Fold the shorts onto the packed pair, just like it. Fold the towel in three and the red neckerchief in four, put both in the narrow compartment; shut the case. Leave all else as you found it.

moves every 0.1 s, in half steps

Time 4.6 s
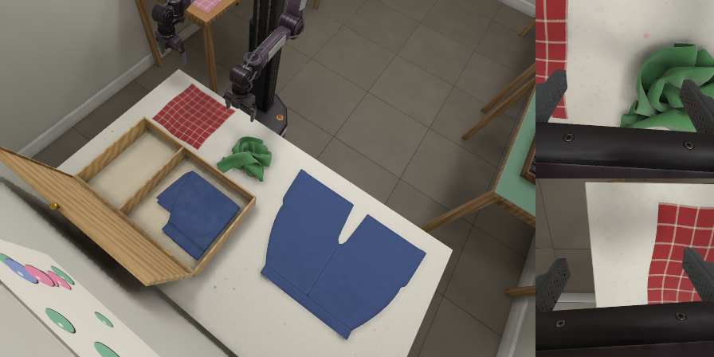C565 R415766520500600500586500450110e460711599 L495765446500600500586500450110e544711522

R501498503 L501498503
B501501500
B503504501
B506508503
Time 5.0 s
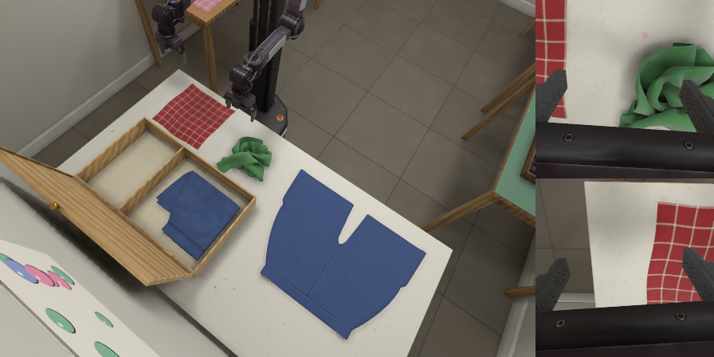C565 R415765519500600500587500450110e460711598 L496765445500600500587500450110e545711522

R504500497 B509512505
B512516506
R504498497 B514521507
B517524509
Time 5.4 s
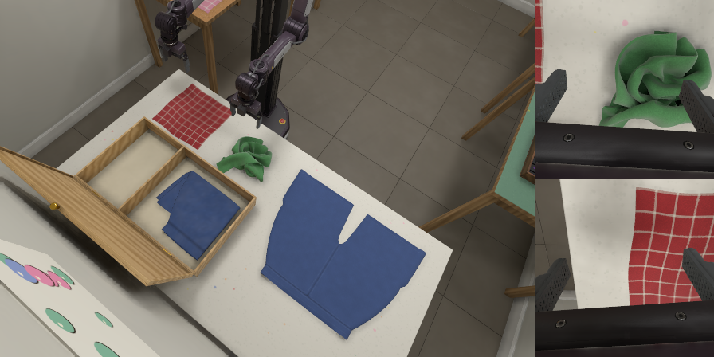C565 R421766508500600500588500452110e463711589 L502765436500600500588500452110e549711514

B520528510
B522531511
L503500499 B524534513
B526537514
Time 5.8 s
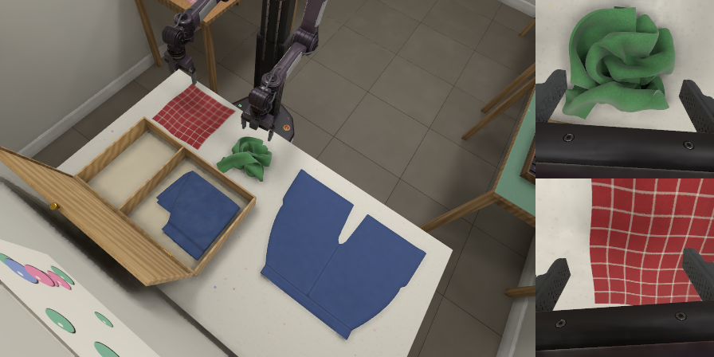C565 R431766489500600500589500455110e470711572 L515765420500600500589500455110e558711500

B529541515
B531544516
B532547517
B534549517
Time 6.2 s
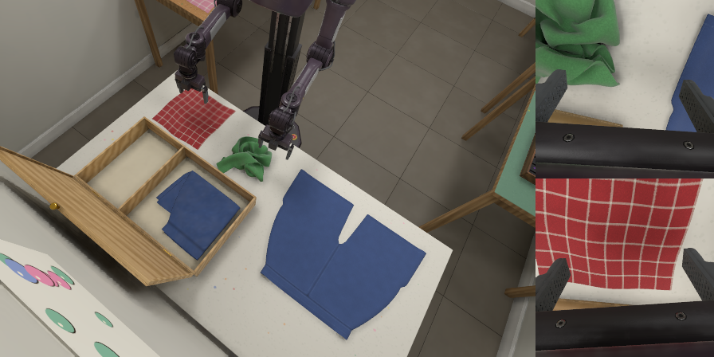C565 R446766462500600500591500460110e480711549 L534765398500600500591500460110e572711481

B536551518
B537553519
B538555520
B539556521
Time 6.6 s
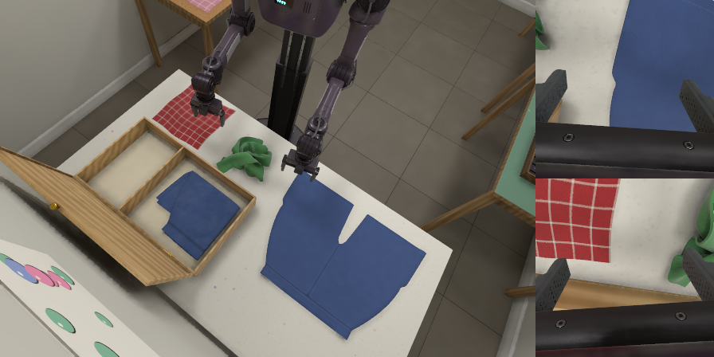C565 R465766432500600500594500465110e494711521 L557765373500600500594500465110e590711459

B540557521
B541559521
B542559521
B541559522
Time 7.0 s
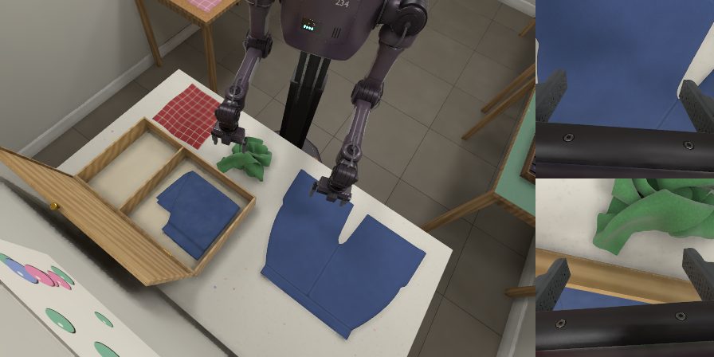C565 R489766400500600500596500472110e512711491 L585765347500600500596500472110e612711436

B541560522
B541560521
B541559521
B541558521
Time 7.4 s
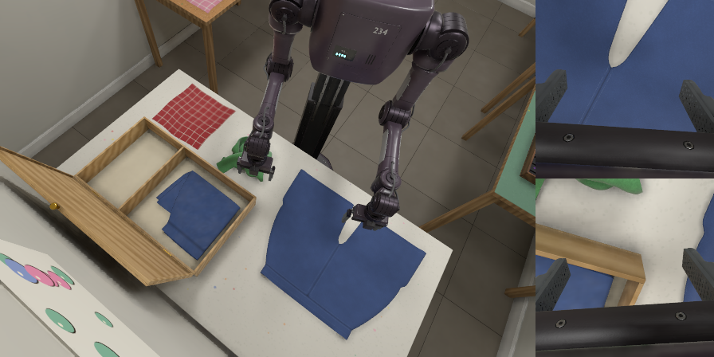C565 R515765370500600500598500478110e532711463 L614765324500600500598500478110e635711414

B540557521
B539556520
B538555520
B537553519
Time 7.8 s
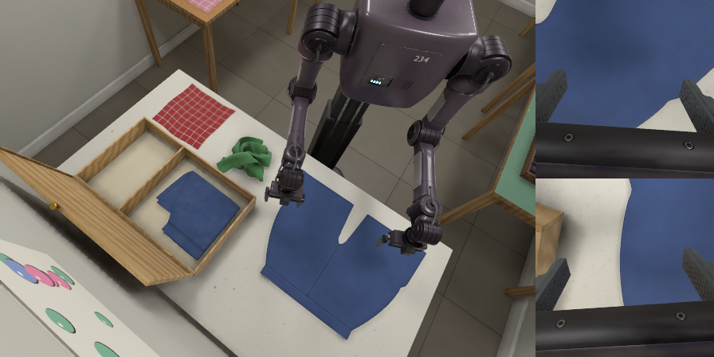C565 R542766343500600500599500484110e552711436 L643765303500600500599500484110e659711394

B536551519
B534548518
B532546517
B530543515
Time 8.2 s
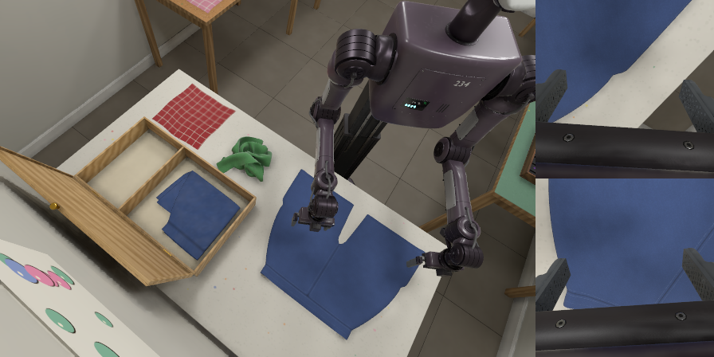C565 R566766322500600500599500490110e571711415 L669765287500600500599500490110e680711379

B528540514
B526537513
B524534512
B522530511
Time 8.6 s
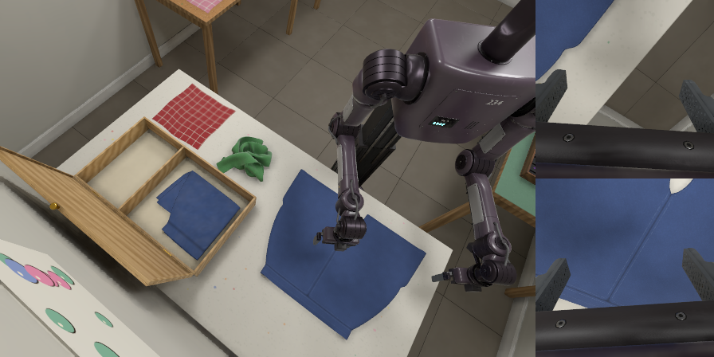C565 R584765306500600500600500494110e587711399 L689765276500600500600500494110e697711367

B519527510
B516523509
B514519507
B511515506
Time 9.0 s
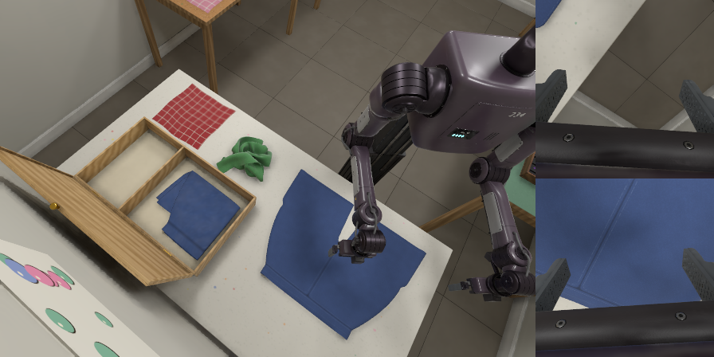C565 R595765298500600500600500496110e597711389 L700765270500600500600500496110e708711361

B508512504
B505508503
hold
hold
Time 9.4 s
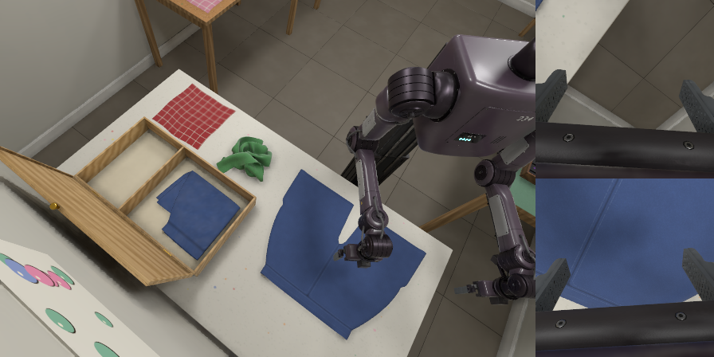C565 R600765295500600500600500497110e601711386 L705765268500600500600500497110e712711359

hold
hold
hold
hold
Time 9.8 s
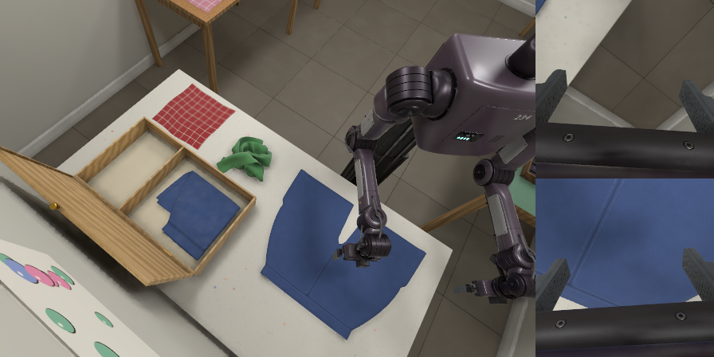C565 R599766295500600500600500497110e601711386 L704765268500600500600500497110e712711359

hold
hold
hold
hold
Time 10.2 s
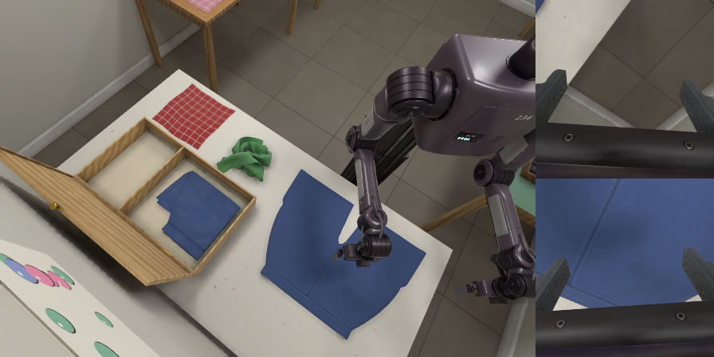C565 R599765295500600500600500497110e601711386 L705765268500600500600500497110e712711359

R499504502 L499504502
R500518500e500518496 L500518500e500518496
R502534501e500536496 L500534500e500536496
R501546503e499544497 L501546503e499542497
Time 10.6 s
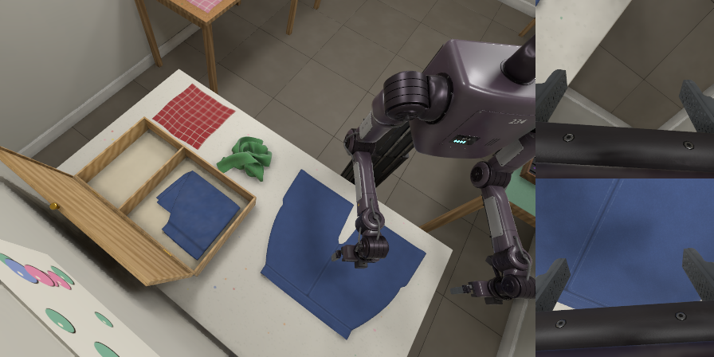C565 R599771295500600500600500497110e601715386 L705771268500600500600500497110e712715358

R499548502e499542497 L501548503e499540497
R499542502e499540497 L501542503e499540497
R501538503e502540496 L499538502e499540497
R501538503e502540496 L499538502e499540497
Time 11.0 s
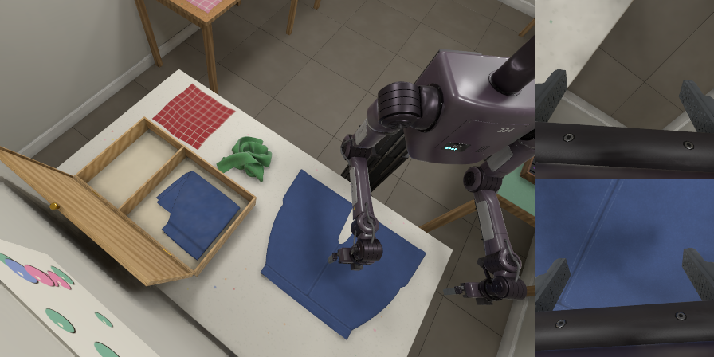C565 R599781295500600500600500497110e601724386 L705781268500600500600500497110e712724358

R499538502e499540497 L499538502e499540497
R499530502e499540497 L501530503e499540497
R501514503e500530496 L501514503e499530497
R501502503
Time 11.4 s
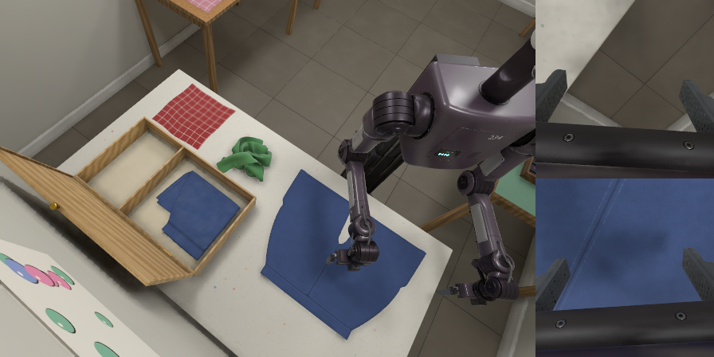C565 R599787295500600500600500497110e601732386 L705786268500600500600500497110e712732359

hold
hold
hold
R500502491500502500500 L496500507500502500500
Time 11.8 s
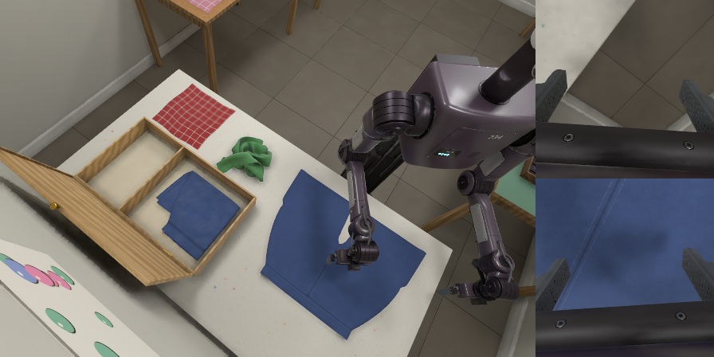C565 R599787295500600500600500497110e601732386 L705786268500600500600500497110e712732358

R499502479500506500490 L492502516500506500490
R498504463500512500500 L483504530500512500500
R498506445500518500480 L477506542500518500480
R496506431500522500500 L473508551500522500500
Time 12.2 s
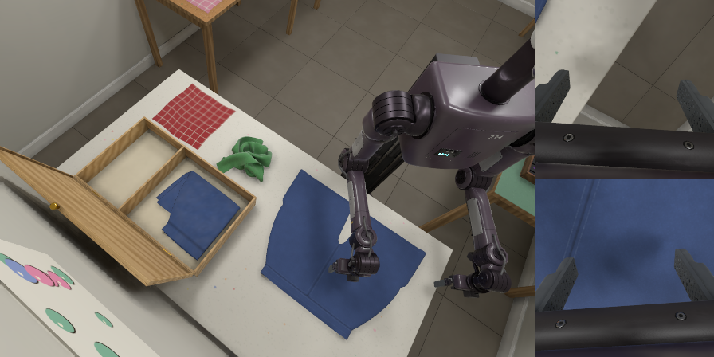C565 R599788284500600501599500486090e600733377 L700787275500600500599500486097e712733364

R494506421498524499486 L469510558500524500475
R496508418497526501500 L468510560500524500500
R498508419499526502490 L468510560500526500491
R495508420500524500500 L467510562500526500500
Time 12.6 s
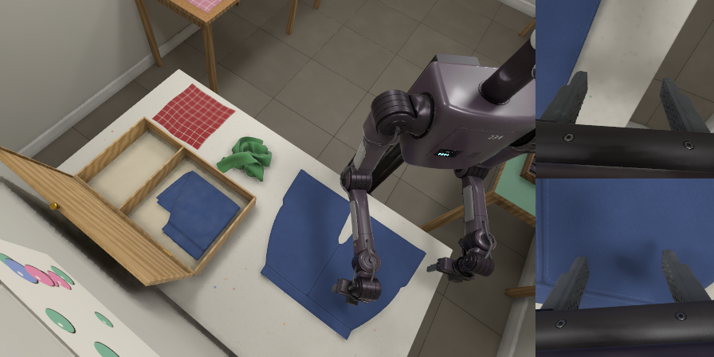C565 R597790266500600501594500467070e600732358 L693790288500600500594500467070e714733375

R495506420498524499490 L467510562500524500490
R496506418498526499500 L468510560500524500500
R497506420499524502492 L469510558500526500492
R497506429499522502500 L472510553501522503500
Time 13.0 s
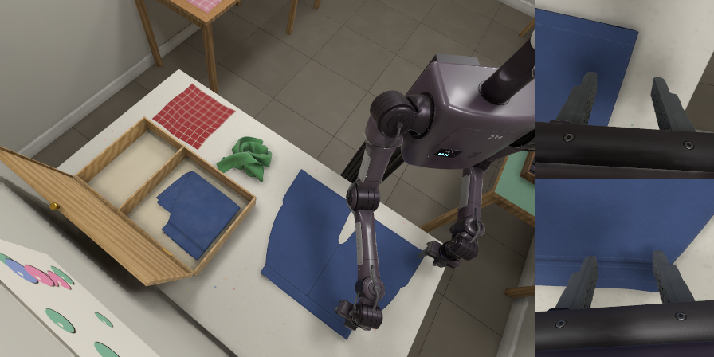C565 R597792247500600501586501450052e601725339 L686792301501600500586499449052e718732385

R497506438498518499500 L475508546501518503500
R497502456498514499500 L483504534500514500500
R500500478497508501500 L489502522500508500500
R502500492 L495502511500504500500
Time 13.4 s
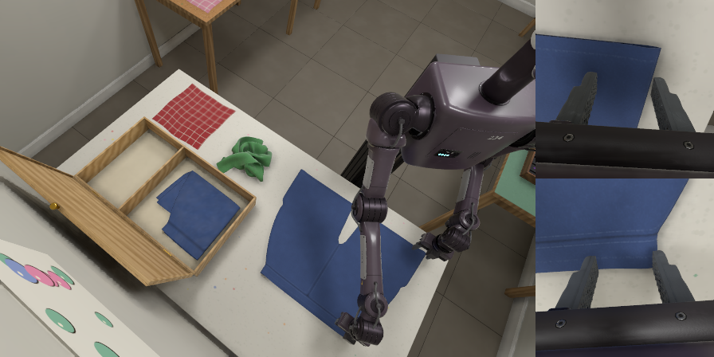C565 R596794239500600500581500442052e601717327 L683793308500600500581500442052e721730389

R500498500500500500497 L498500504500502500497
hold
R499498502
hold
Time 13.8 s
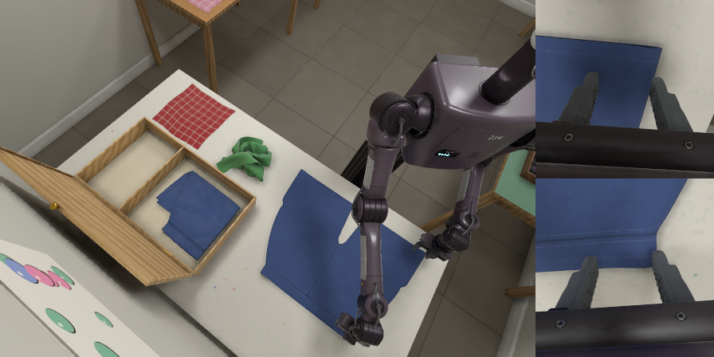C565 R596793238500600501581500442052e601716326 L683793308500600500581500441049e721730389

hold
hold
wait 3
R502496505 L500498504
hold
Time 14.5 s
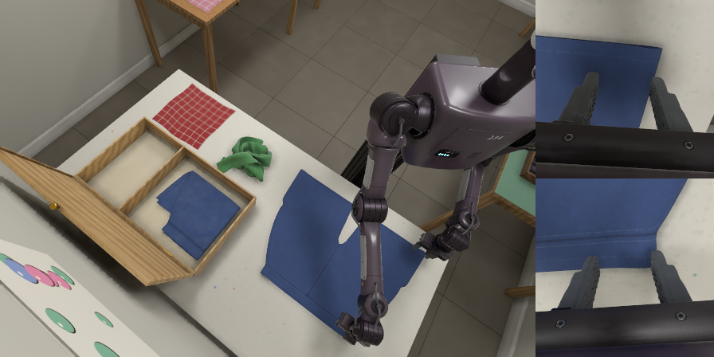C565 R596793239500600500581500442049e601717326 L682793308500600500581500441049e721730389

hold
hold
R499506502 L502508501
R499516502 L502516501
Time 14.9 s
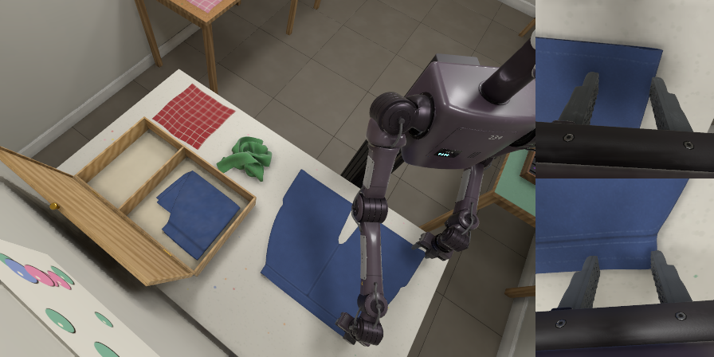C565 R596794239500600500581500442049e601717326 L683794308500600500581500441049e722730389

R502524501498500499500 L502524501
R503526499 L502530501
R502524501 L502526501
R499518502 L502518501500498500500
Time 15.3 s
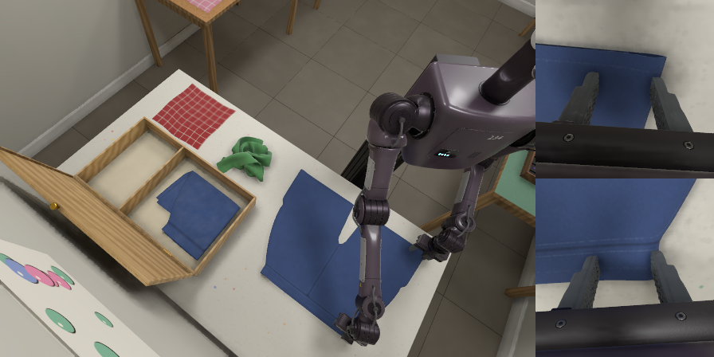C565 R596800238500600500581500442049e602715324 L683800308500600500581500442049e722731388

R499508502 L502510501
hold
hold
hold
R501500503 L499502502
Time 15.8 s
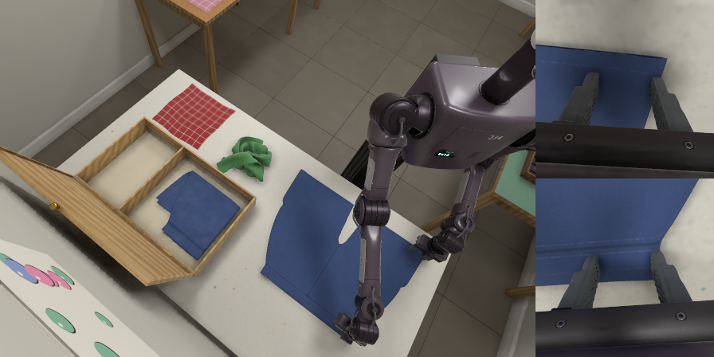C565 R596801238500600500581500442049e601714323 L683801307500600500582500442049e722731387

R501502503 L499506502
R501502503 L501506503
L501506503
R500500504 L499506502
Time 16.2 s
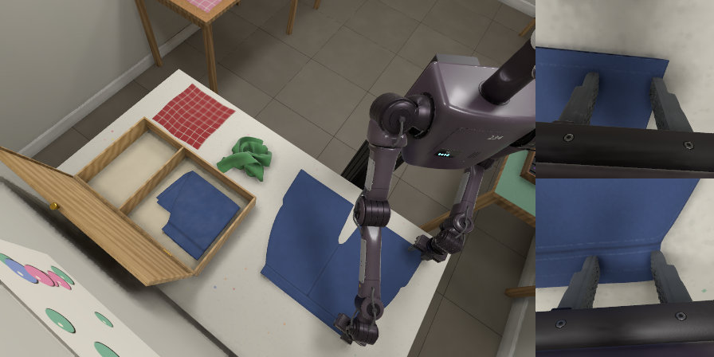C565 R596802238500600500581500442049e601713322 L683803307500600500582500442049e723731387

R500502504 L502506501
hold
R499502502
R501504503
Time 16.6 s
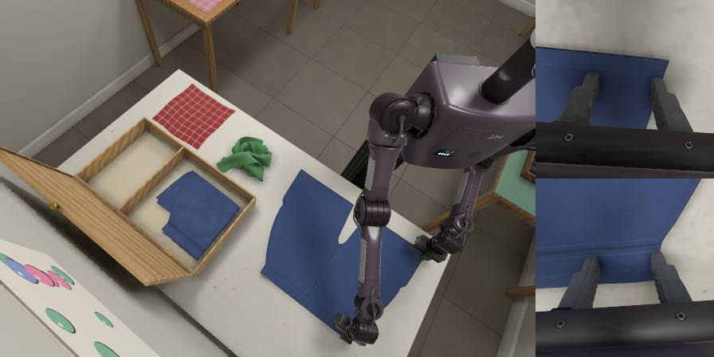C565 R596802238500600500581500442049e601713322 L683803307500600500582500442049e722731387

R501504503500502500495 L501504503500500500495
R498506504 L499504502
R497504505500500500490 L498504504498500499490
R496504507 L496504505
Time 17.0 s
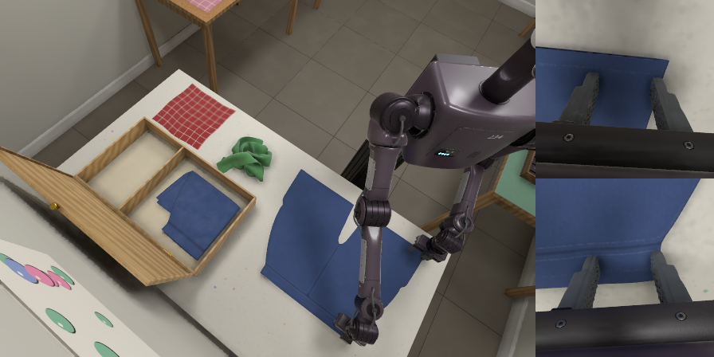C565 R596802238500600500581500441046e601713322 L683803308500600499582500442047e723731387

R494506508500500500490 L495504506501500498490
R496506507500500500495 L497506505501500498495
R494506508500500500490 L497506505500500500490
L497504505
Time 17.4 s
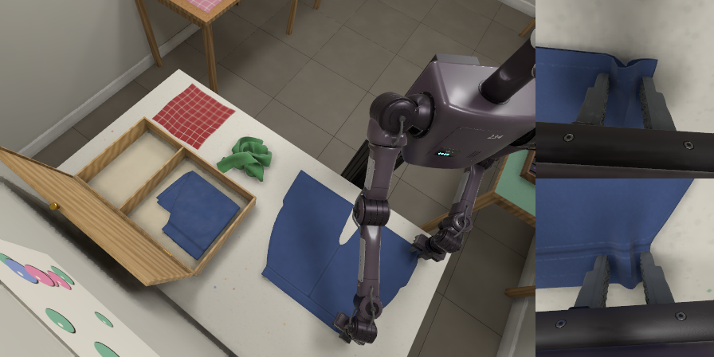C565 R595802239500600499581500441030e601713323 L682803308500600500582500442029e723731387

R495504506500500500495 L497504505500500500495
R494504508 L496506507
R494506508500500500495 L496506507501500498495
R494506508 L496506507
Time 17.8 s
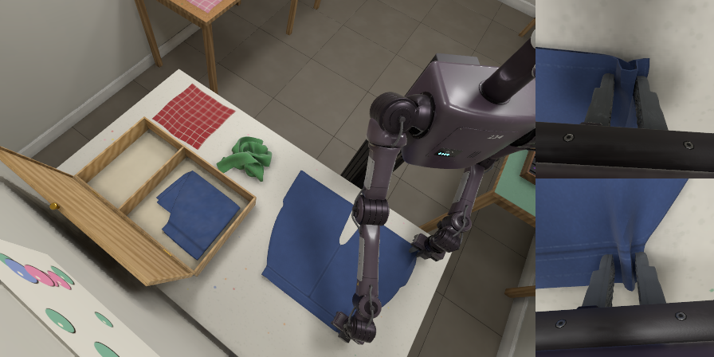C565 R595802239500600499581499442020e601714324 L681803309500600499582500442020e723731387

R494506508500500500495 L496506507501500498495
R493504510 L496504509
R494506508500500500495 L496506507500502500495
R494506508 L496506507
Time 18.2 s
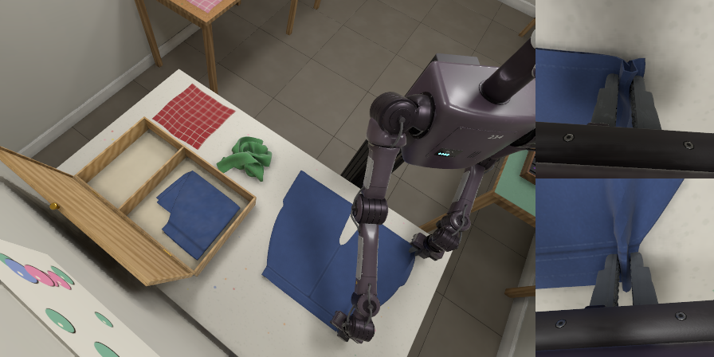C565 R594802240501600499581499442011e601715325 L680803309500600499581500442012e724731387

R494506508502502501497 L496506507503500499495
R492506507 L496506507
R492506507
R491506509 L496506507
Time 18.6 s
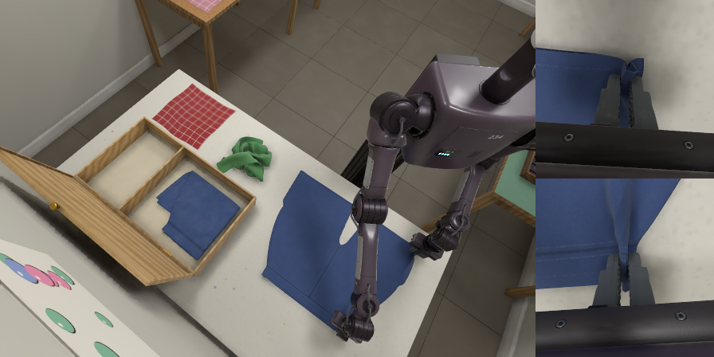C565 R593802240501600500581499441007e600715325 L679802310500600500581500442008e724731387

L496506509
R494506508
hold
hold
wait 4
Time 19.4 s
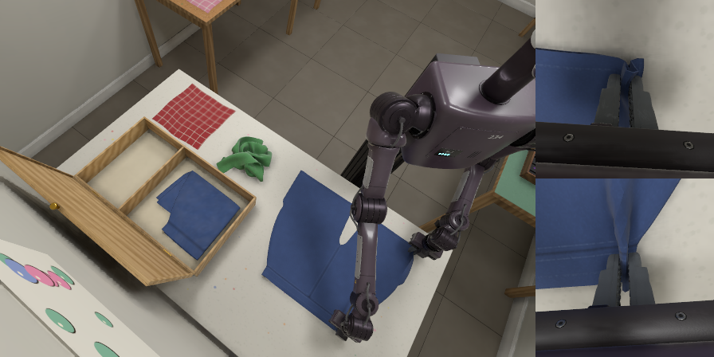C565 R593802241501600500581499441007e600716326 L679802310500600500581500442008e724731387

R495502506500500500500 L498500508e506500492
R495498506498500499500 L496492509501500498500e509500491
R495490506 L494478508499502497500e508500497
R492480507496500498500 L490464511497502496500
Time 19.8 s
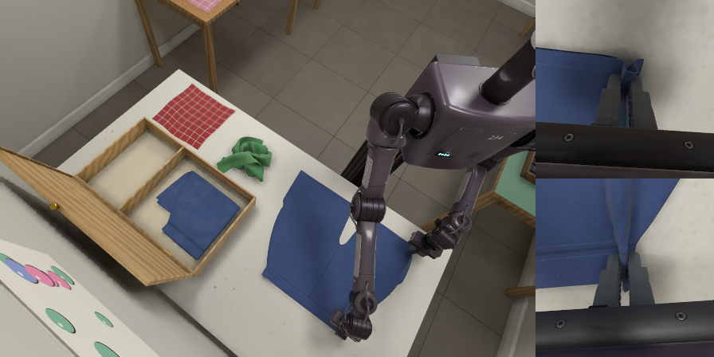C565 R592801241501600499581499441007e600718327 L678800311501600499581499441007e726731386

R492472507495502496500 L485454513496502494500
R492470507 L481450515496504494500
R490472506497502496500 L479450516496504494500
R490474506495504496500 L476454517496504494500
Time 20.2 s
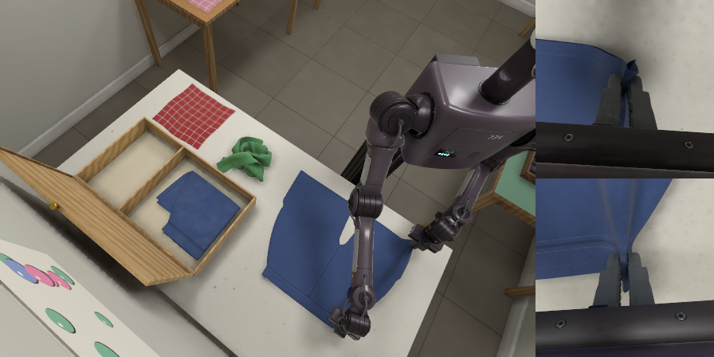C565 R590796242504600497580495440007e600721332 L674790314505600496580493440007e730730384

R490474506496504494500 L473454518495504491500
R489476508496502494500 L472456520495504491500
R489476508495504496500 L470458521495504491500
R489476508497506496500 L467458522495504491500
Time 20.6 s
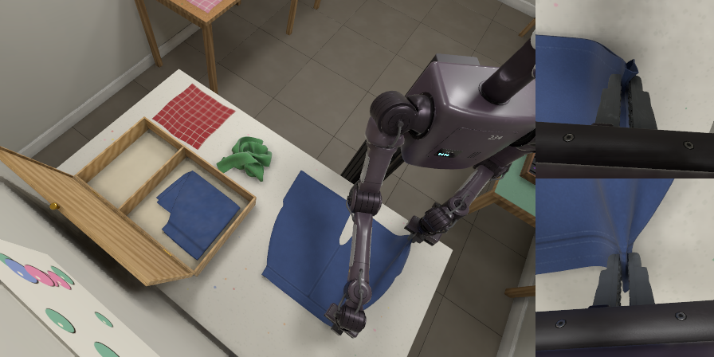C565 R588790244508599493578489438007e601723336 L668780318512599492577486438007e732730378

R488478507498504495500 L466458523495504491500
R486480506496504494500 L463462524494504490500
R487482509498504495500 L464468523494504490500e485504457
R488484510497504496500 L470472521495504493500
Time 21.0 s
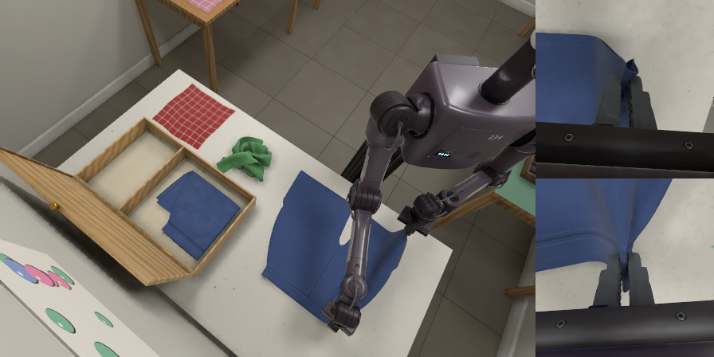C565 R585786245512599491576485436007e602724337 L660772322518598487574478437007e730731368

R493490505497504496500 L479480516498504495500
R498494504 L488490512
R499494502 L495496506
L499498502500500500500
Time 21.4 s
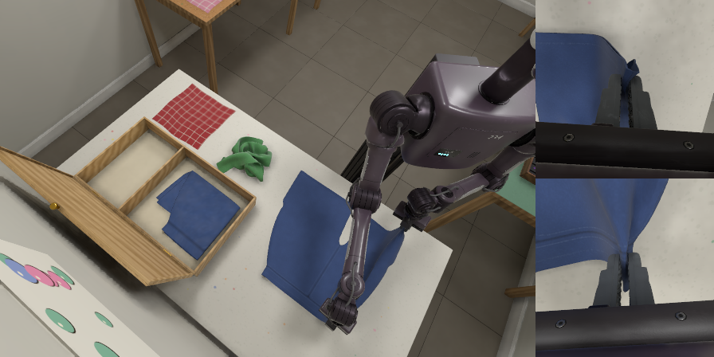C565 R584785246514599490574483435007e602724338 L656768325521597485572475435007e727732366

hold
hold
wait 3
B499499500
B496495502
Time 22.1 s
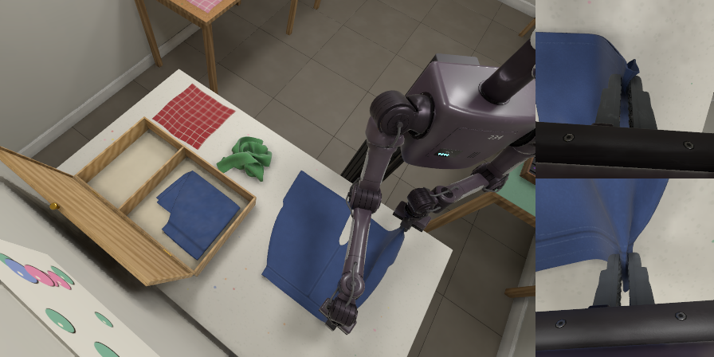C565 R583785246514599490574483435007e602724338 L656769325521597485572475435007e726732366

R501498503 B491487506
B485479510
B479471513
B474463516
